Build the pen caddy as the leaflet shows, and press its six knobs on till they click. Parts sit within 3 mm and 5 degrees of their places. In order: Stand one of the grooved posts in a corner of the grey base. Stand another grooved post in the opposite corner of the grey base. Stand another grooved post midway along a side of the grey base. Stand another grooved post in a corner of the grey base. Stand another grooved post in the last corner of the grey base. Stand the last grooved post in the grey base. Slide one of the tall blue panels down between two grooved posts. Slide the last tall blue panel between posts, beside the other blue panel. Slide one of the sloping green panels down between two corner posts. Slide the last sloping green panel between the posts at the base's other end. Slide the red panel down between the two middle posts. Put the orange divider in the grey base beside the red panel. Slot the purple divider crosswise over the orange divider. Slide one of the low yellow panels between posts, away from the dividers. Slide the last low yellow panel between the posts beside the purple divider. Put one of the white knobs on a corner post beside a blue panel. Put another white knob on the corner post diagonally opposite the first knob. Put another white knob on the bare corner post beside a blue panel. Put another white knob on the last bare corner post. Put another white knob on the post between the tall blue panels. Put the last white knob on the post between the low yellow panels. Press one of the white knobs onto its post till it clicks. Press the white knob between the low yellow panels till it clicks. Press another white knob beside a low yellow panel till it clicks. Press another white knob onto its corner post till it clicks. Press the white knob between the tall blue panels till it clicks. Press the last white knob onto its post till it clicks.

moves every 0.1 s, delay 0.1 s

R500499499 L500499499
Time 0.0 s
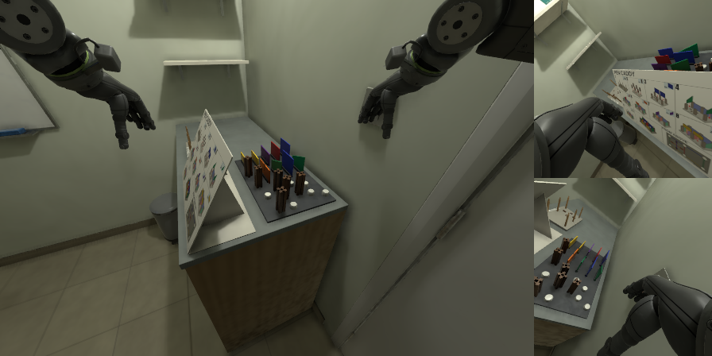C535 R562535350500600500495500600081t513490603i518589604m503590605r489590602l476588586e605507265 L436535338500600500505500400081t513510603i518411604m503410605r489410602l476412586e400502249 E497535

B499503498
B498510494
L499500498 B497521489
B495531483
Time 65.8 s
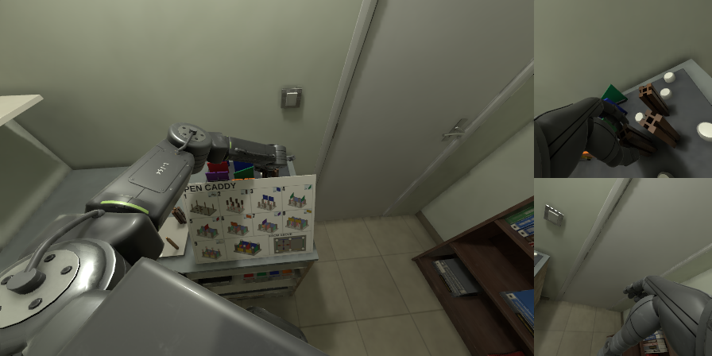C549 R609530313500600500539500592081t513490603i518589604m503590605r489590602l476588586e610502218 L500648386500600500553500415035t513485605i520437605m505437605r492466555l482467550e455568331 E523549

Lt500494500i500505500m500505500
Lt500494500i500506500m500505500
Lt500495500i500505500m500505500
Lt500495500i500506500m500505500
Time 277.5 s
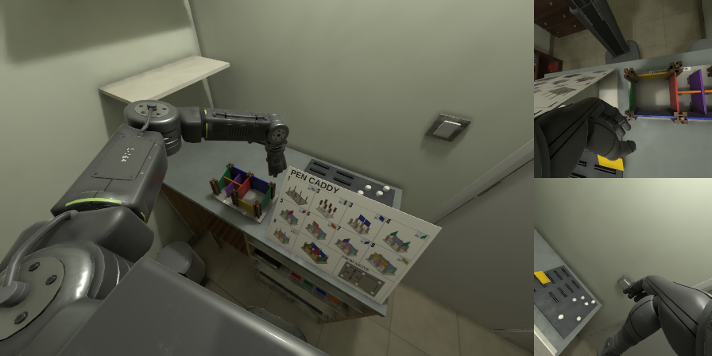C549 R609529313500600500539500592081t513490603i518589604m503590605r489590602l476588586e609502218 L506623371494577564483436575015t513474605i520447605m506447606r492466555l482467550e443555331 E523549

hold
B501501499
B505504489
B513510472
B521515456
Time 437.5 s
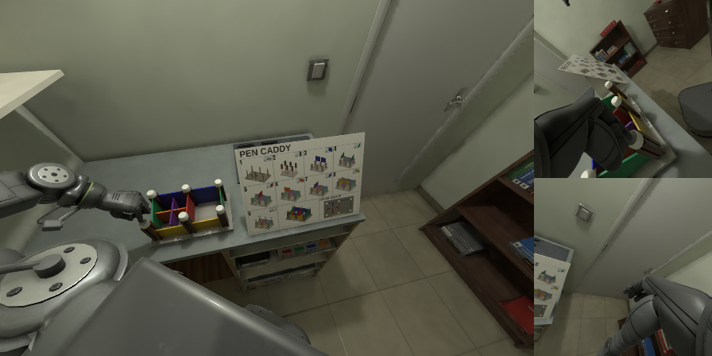C548 R609530314500600500539500592081t513489603i518589604m503590605r490590602l476588586e610502220 L412617312501600500402501479000t517463568i515462604m505463562r491467556l482468550e380538246 E523549

L498512499i500498501
L497513499i499495502
hold
Li498492503
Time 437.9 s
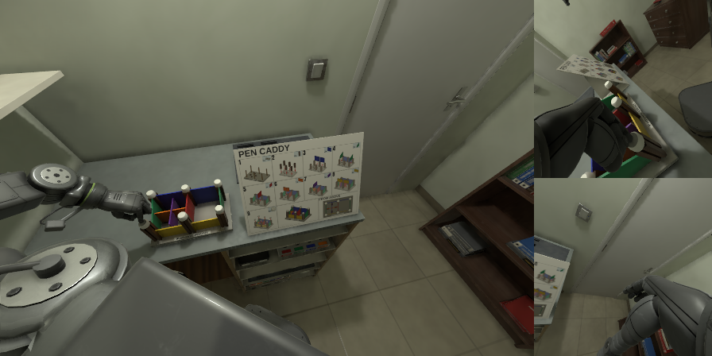C548 R609530314500600500539500592081t513489603i518589604m503590605r490590602l476588586e609502220 L412618313500600501402500479000t517463568i515465603m505463562r491467556l482468550e379539247 E523549

Li498491503
Li498490503
Li498492503
L495511498i498491503
L497504498
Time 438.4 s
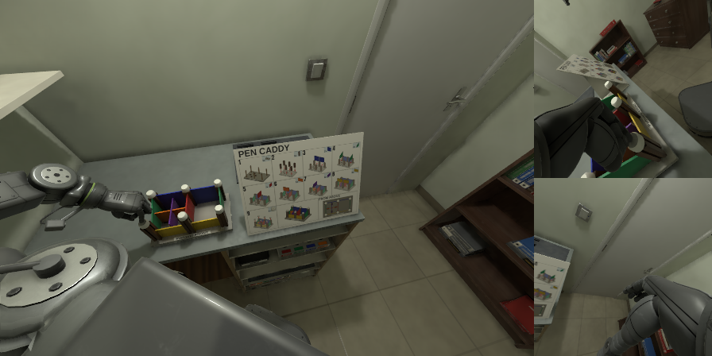C548 R609530314500600500539500592081t513489603i518589604m503590605r490590602l476588586e609502220 L412617313500600501402500479000t517463568i515465602m505463562r491467556l482468550e379539247 E523549

L500496499i498490503
L510493501i498490503
L523490504i498491503
L541485508i499498501
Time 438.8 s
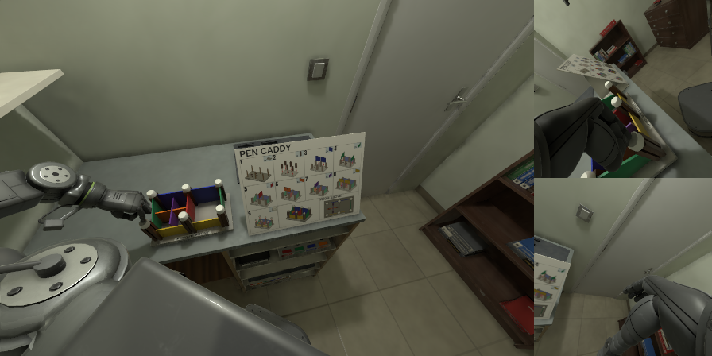C548 R609529314500600500539500592081t513489603i518589604m503590605r490590602l476588586e610502219 L413617312500600500402500479000t517463568i514458605m505463562r491467556l482468550e381538246 E523549

L555483511500499500500i501505499
L561485512i501505499
L557491512i501504499
L540503508
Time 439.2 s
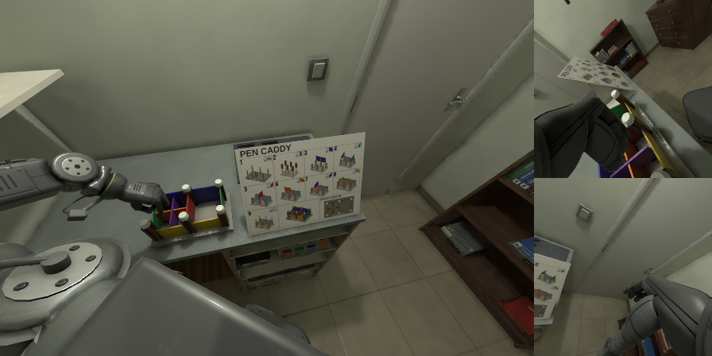C548 R610529314500600500539500592081t513489603i518589604m503590605r490590602l476588586e610502219 L428612316499600500402499478000t517463568i514458605m505463562r491467556l482468550e380536252 E523549

L522514504
L509517500
L503514499
L501511498
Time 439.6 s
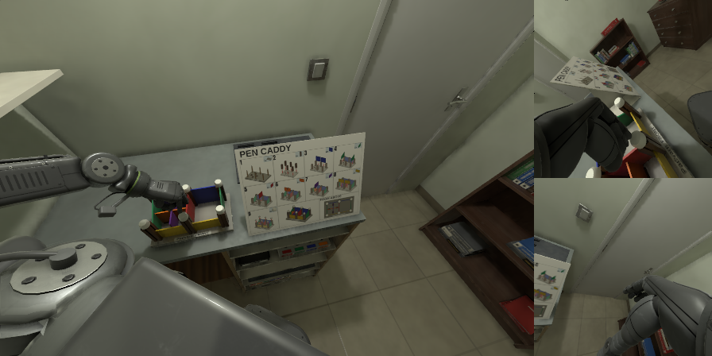C549 R609530314500600500539500592081t513489603i518589604m503590605r490590602l476588586e610502219 L438615318500600500402500478000t517463568i515459605m505463562r491467556l482468550e380537260 E523549

L500510499
L500510499
L499512499
L498512499
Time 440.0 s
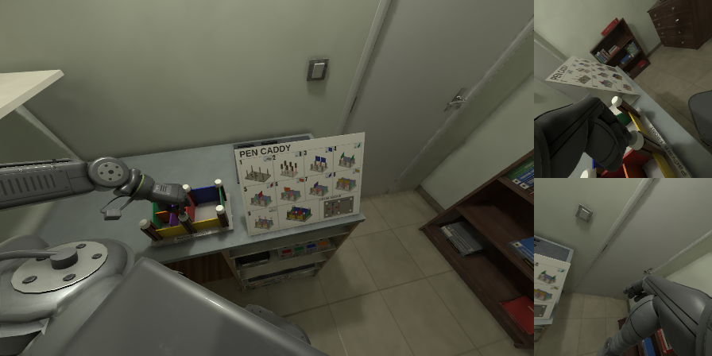C548 R609530314500600500539500592081t513489603i518589604m503590605r490590602l476588586e610502220 L439617318500600500402501478000t517463568i515461604m505463562r491467556l482468550e380538262 E523549

L496513499i499497501
hold
hold
hold
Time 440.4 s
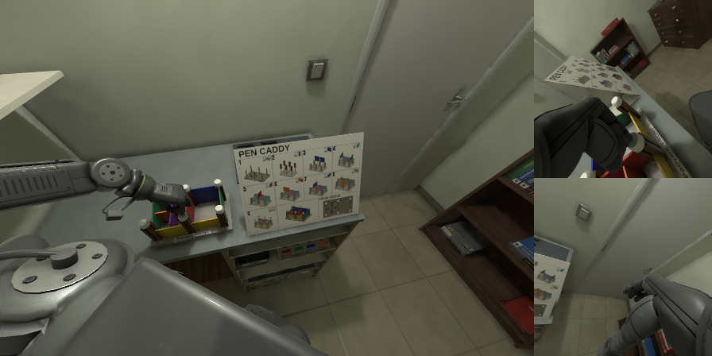C548 R609530314500600500539500592081t513489603i518589604m503590605r490590602l476588586e609502220 L439618319500600501403501478000t517463568i515464603m505463562r491467556l482468550e379538263 E523549

Li499495502
Li499494502
hold
L496508499
L498500499
L505494501i499494502
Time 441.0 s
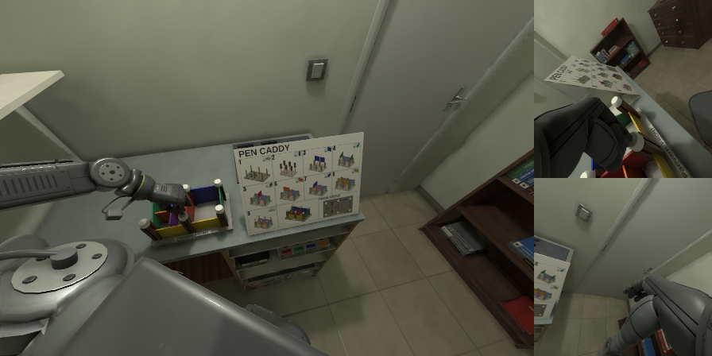C548 R609530314500600500539500592081t513489603i518589604m503590605r490590602l476588586e609502220 L439617319501600501403501478000t517463568i515463603m505463562r491467556l482468550e379538263 E523549

L516491503i499493502
L532487506
L548484509i500499500
L558484511i500501500
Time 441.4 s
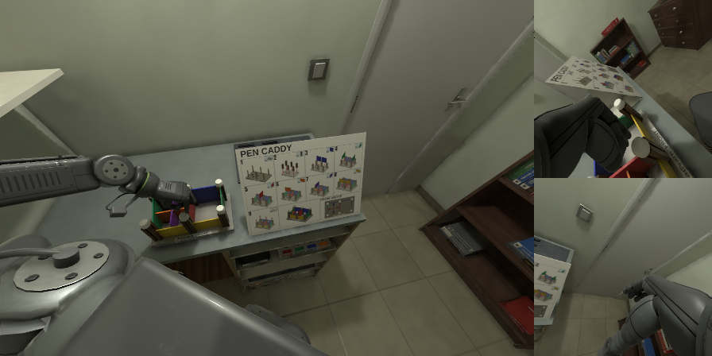C549 R610529314500600500539500592081t513489603i518589604m503590605r490590602l476588586e611502219 L444615319500600500402500478000t517463568i514458605m505463562r491467556l482468550e381538264 E523549

L560487512i500501500
L549497510i500499500
L531509506
L515516502
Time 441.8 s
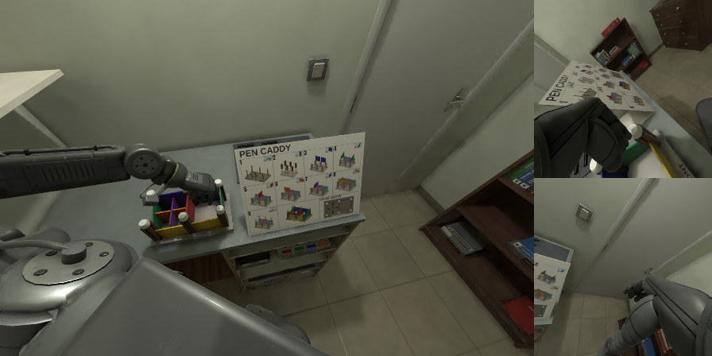C548 R609530314500600500539500592081t513489603i518589604m503590605r490590602l476588586e610502219 L461611323499600500402499478000t517463568i514460605m505463562r491467556l482468550e382544278 E523549

L504516499
L501512498i500499500
L500510498
L500510499i500499500
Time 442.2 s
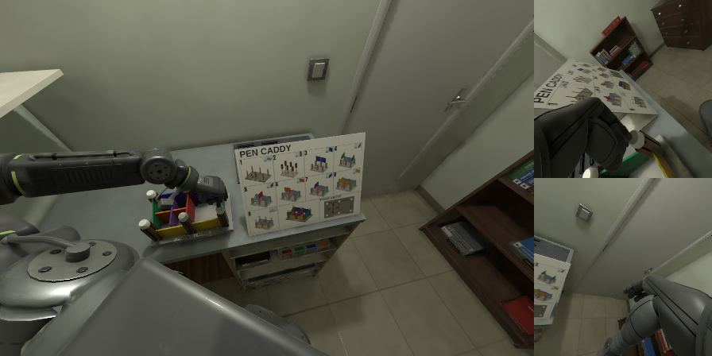C548 R609529314500600500539500592081t513489603i518589604m503590605r490590602l476588586e610502219 L465616324500600500402500478000t517463568i515461604m505463562r491467556l482468550e384547283 E523549

L500510499i500499500
L499512499i500499500
L498512500i499497501
L497512499
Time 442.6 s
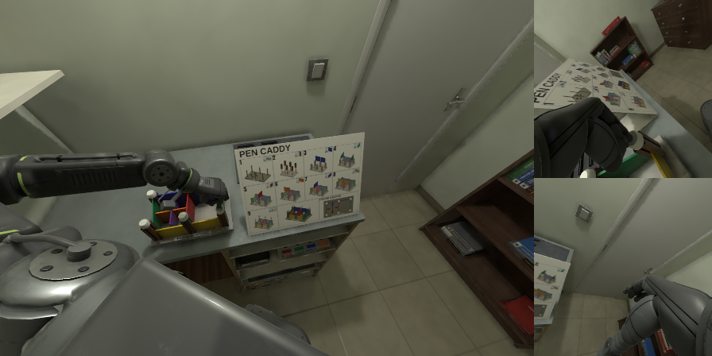C548 R609530314500600500539500592081t513489603i518589604m503590605r490590602l476588586e610502220 L466618325501600501402501478000t517464568i516465603m505463562r491467556l482468550e384548284 E523549

Li499494502
L496512499i498493503
Li498492503
hold
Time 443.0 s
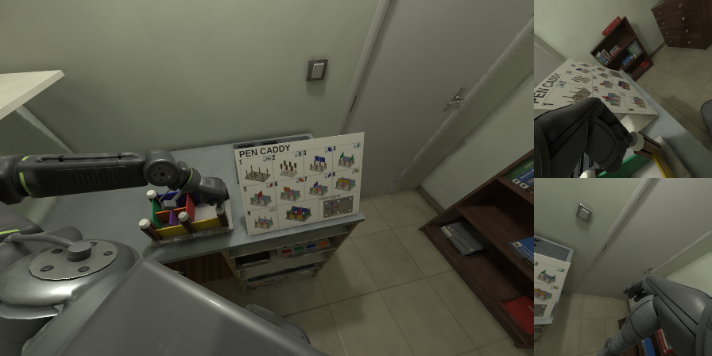C548 R609530314500600500539500592081t513489603i518589604m503590605r490590602l476588586e610502220 L466618325501600501402501478000t517464568i516466602m505463562r491467556l482468550e384548285 E523549

Li498491503
L495511499i498490503
L496504499i498489504
L498496501i498488504
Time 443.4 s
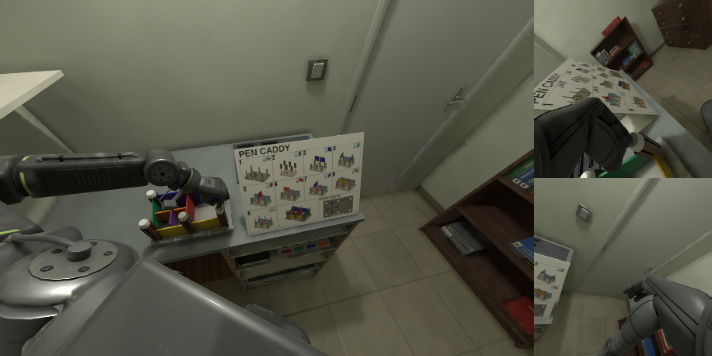C548 R609530314500600500539500592081t513489603i518589604m503590605r490590602l476588586e609502220 L466618325500600501402501478000t517464568i516466602m505463562r491467556l482468550e383549285 E523549

L498493507500497500500i498488504
L497491516500493500500i498487504
L493489527500488500500i499496501
L490487537500484500500i500504499
